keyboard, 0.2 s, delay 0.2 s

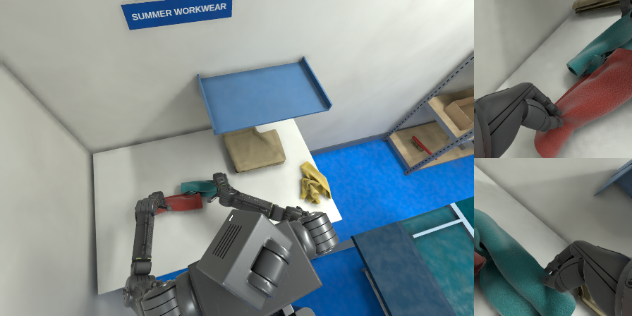R -42 1160 473, -12 97 22, -25 -25 93, 2, tips 14 28 105, 19 42 105, 4 43 106, -10 38 102, -23 40 92. L -291 1163 355, 8 99 -13, 13 -14 -98, 1, tips 12 -29 106, 18 -44 106, 4 -43 106, -10 -38 102, -23 -40 92. Base. Camera 1214, 5 88 47, 100 -6 0

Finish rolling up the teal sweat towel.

R> d3 f3 s16 i4 e2 j1 x2 L> a4 f2 w17 k2 e1 l1 x1
